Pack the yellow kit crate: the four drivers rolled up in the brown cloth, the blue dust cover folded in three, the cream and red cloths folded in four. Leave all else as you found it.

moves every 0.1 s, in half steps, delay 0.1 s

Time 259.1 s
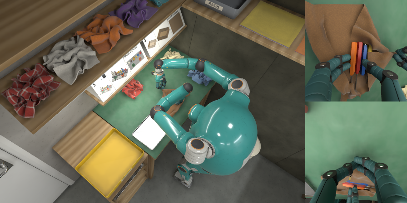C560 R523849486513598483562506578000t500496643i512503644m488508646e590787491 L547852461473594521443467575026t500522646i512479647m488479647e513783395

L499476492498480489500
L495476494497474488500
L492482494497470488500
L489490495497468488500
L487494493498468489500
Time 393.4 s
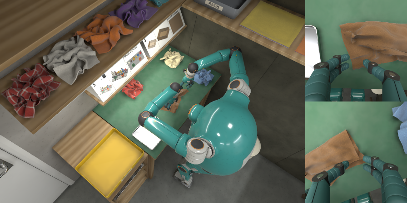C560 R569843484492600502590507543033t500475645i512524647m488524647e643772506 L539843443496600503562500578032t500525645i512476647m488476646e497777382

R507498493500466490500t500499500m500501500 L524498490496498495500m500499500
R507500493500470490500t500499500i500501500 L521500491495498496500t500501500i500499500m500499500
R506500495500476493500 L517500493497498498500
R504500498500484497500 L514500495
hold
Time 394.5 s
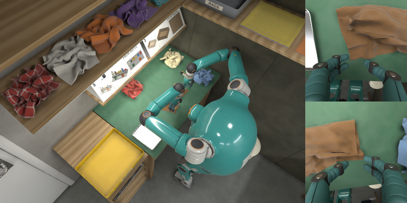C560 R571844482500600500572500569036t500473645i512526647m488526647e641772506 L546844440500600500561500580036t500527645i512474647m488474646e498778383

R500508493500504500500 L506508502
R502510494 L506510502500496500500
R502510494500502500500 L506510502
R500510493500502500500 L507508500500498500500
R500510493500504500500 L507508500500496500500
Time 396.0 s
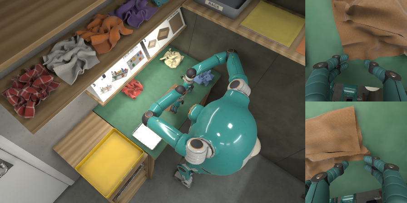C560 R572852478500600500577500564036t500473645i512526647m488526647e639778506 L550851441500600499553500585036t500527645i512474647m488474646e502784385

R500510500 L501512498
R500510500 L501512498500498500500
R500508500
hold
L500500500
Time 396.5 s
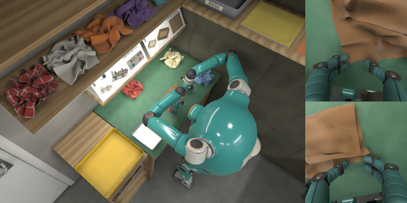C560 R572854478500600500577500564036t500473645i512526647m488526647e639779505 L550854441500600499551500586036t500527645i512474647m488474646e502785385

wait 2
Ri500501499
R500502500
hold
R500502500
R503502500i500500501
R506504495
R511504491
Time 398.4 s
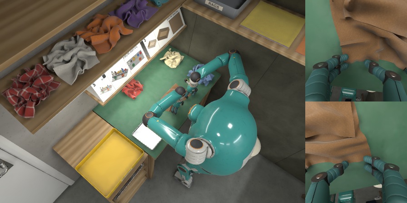C560 R579854472500600500577500564036t500473645i512525646m488526647e644778505 L550854441500600499551500586036t500527645i512474647m488474646e502785385

hold
Ri500503501
R503504500
hold
R502500501 L498498503502498501500
R499496504498498499500 L494496505503496500500
R495498506500496500500 L493498507503494500500
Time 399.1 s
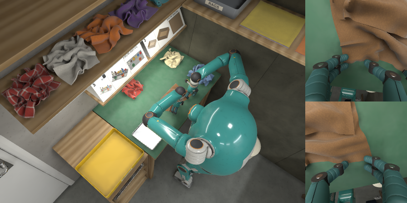C560 R580854472500600500577500564036t500473645i512527647m488526647e644778505 L550854441500600500550500586036t500527645i512474647m488474646e502785385

R493504507500494500500i500501500 L494504505500492500500
R494506505500494500500i500498499 L495506504
L499502502500498500500
hold
Ri500497500
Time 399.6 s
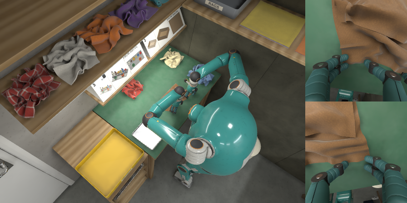C560 R579854473501600500574499567037t500473645i512528647m488526647e643778505 L549855442500600501547499588036t500527645i512474647m488474646e502785385

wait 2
R497502500i500497500 L499502502
hold
Rm500499500 L500504500i500501500
Rt500502500m500498500 Lt500498500i500503500m500501500
R496502499t500505499i500495499m500495499 L500502503t500495499i500505499m500504499
R494502498t500506499 L502502504
R495502496i500495499m500496499 L501502506t500495499i500505499m500504499
R495502496t500504499i500495499m500497499 L501502506i500505499m500503500
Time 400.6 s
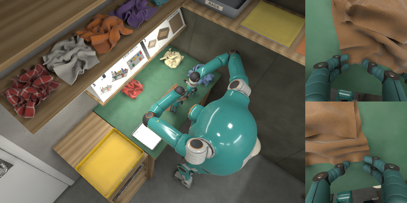C560 R578854473501600500574499567029t500477645i512525646m488522646e643779505 L549855443500600500547500588029t500523644i512476646m488477646e502786385

R495502496 L504502505
R495500496t500502500i500495500m500497500 L504500505t500498500i500505499m500502500
R495502496t500502500 L502500504t500498500m500502500
L502502504t500498500i500504500m500503500
R497502498t500502500i500496500m500498500 L502502504t500498500
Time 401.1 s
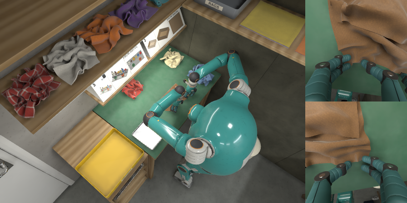C560 R577854472501600500574499567022t500481644i512522646m488519646e641780505 L550855444500600501547499588022t500520644i512481645m488480646e503786386

R496502495t500502500i500495499m500498500 L502502504t500498500i500502500m500503500
R496504495 L502502504t500498500i500502500
R495504496t500502500m500498500 L502502504t500498500i500502500m500504500
R495502496i500495500 L503502507i500502500m500505499
Rm500498500 Lt500498500i500502500
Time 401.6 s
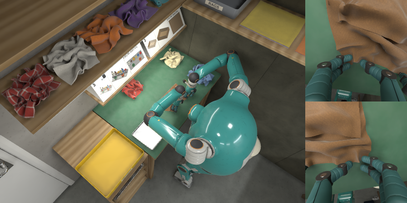C560 R577854471501600501575499567018t500484644i512520646m488516646e641780505 L550855445500600500547500588018t500517644i512484646m488479646e504786387

Rt500501500 Li500502500
Rt500502500i500495499m500498500 Lt500498500i500502500m500504500
Ri500494499 Li500502500
Lt500498500i500502500m500503500
R498502499t500501500i500495499m500498500 Li500502499m500504499
Rt500501500i500495499 Lt500498499i500502499
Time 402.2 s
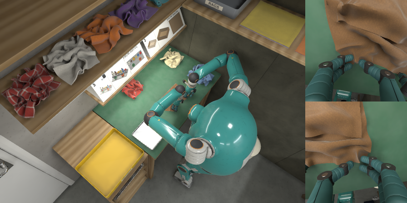C560 R576854471501600501575499567013t500486644i512518646m488514646e640780505 L550855445500600501547499588012t500514644i512486646m488484646e504786387

Rt500502499i500495499m500498499 L499500502t500497499i500503499m500505499
R496498502t500503499i500495499m500498499 L499498502
R495498504
Li500502500m500502500
Rm500498500 Lt500499500
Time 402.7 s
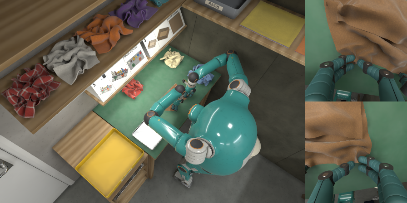C560 R576854471500600500574500567007t500489643i512513645m488512645e640780505 L550855445500600501547499588005t500511643i512489645m488488645e504785387

Rt500501500i500499500
Lt500498500i500502500m500501500
Rt500501500i500499500 Lm500501500
Rt500501500i500498500m500499500
Lt500498500i500502500m500502500
Rt500501500m500499500
Rt500501500m500499500 Li500502500
Ri500499500m500499500 Lt500498500i500502500m500502500
Rt500503499i500497499m500497499 Lt500496498i500504499m500503499
Rt500508497i500494498m500494498 Lt500491496i500508497m500507497
Rt500509496i500493497m500493497 Lt500490495i500509496m500508497
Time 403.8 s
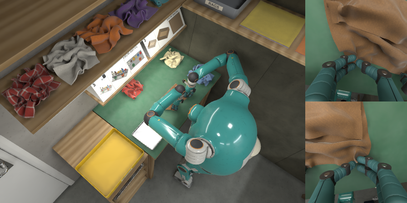C560 R576854471500600500574500567000t500491643i512509645m488508645e640780505 L550855445500600501547499588000t500508643i512492645m488493645e504785387

Rt500508497i500493498m500494498
Rt500507497m500495498
Rm500496499 Li500509497
Rt500507497i500492497m500495499
Lt500491496
Rt500508497
Ri500491497m500495498 L500498500i500509496m500504498
R500496500500498500500 L498494499
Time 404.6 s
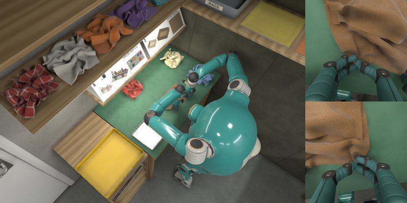C560 R576854471500600500574500567000t500496642i512508645m488503644e640780505 L550855445500600501547499588000t500505643i512493646m488497643e504785387

R500490500499496502500t500508496 L497492498500502500500
R502488501499496502500t500509496i500490496m500494498 L498490496
R502490501500496500500 L498490496497502500500
R500490500 L498490496497504500500
R499490502500498500500 L498490496
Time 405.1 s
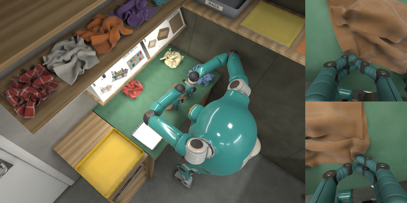C560 R576852472500600500572500569000t500496643i512508646m488503644e641779505 L550852445500600500548500588000t500505643i512493646m488497643e503784387

R499490502500496500500t500510495m500494497 L496490495500504500500
R499490502500496500500 L496490495500504500500
R499490502500496500500 L498490496500504500500
R499490502500496500500 L498490496500504500500
R499490502500496500500 L496490495500504500500
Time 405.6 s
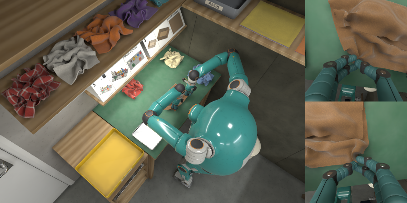C560 R575849472500600500570500572000t500496643i512508646m488503644e641777506 L549849443500600500551500586000t500505643i512493646m488497643e502782386

R499490502500496500500 L495490494500504500500
R497492500500496500500 L495492494500504500500
R497492500500496500500 L496492495
R497490500 L496492495500502500500
R498490503500498500500 L495492496500504500500
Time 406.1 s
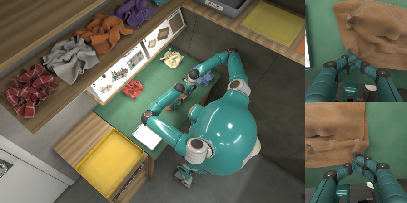C560 R575847472500600500567500574000t500496643i512508646m488503644e640776506 L548847442500600500554500584000t500505643i512493646m488497643e500781385

L497494498
hold
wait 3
R500498500 L500498500
R498494499500498500500 L498494499
R497490500 L497490498500502500500
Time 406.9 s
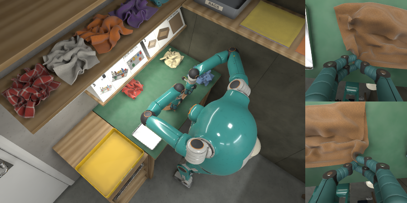C560 R575845473500600500567500574000t500496643i512508646m488503644e640775506 L547846441500600500555500583000t500505643i512493646m488497643e500780385

R497490500 L496488499
R497490500 L497490500500502500500
R496488499 L497490500
R494488501500498500500 L494490501500502500500
R494490501 L494490501
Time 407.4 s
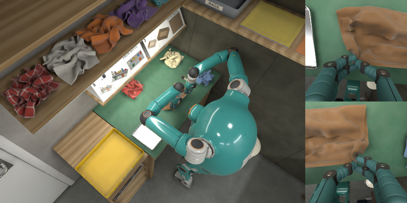C560 R574842473500600500566500575000t500496643i512508646m488503644e640774506 L546843441500600500557500582000t500505643i512493646m488497643e499778384

R496492502 L494490501500502500500
R496490502 L494488501
R496490502 L494490501
R494492501500498500500 L494490501500502500500
R493492503 L496490502
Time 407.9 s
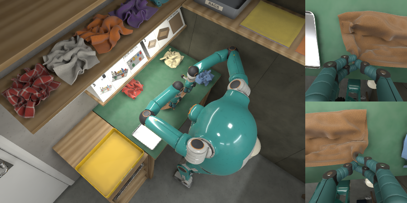C560 R572840473500600500565500576000t500496643i512508646m488503644e639773506 L545840442500600500558500582000t500505643i512493646m488497643e498776384

R493490503 L495490504500502500500
R495490504 L493492503
R495490504 L493492503500502500500
R493492503500498500500 L493492503
R493492503 L493492503500502500500
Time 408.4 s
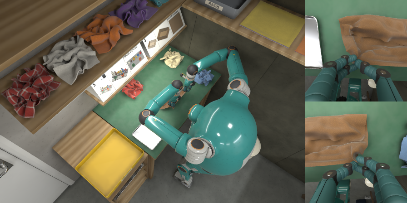C560 R571837474500600500565500576000t500496643i512508646m488503644e638772507 L543837442500600500560500580000t500505643i512493646m488497643e497775384

R493492503 L493492503
R492492504 L492492504500502500500
R492492504 L490492503
R493492503500498497500 L492492501498502499500
R493494503 L493492503
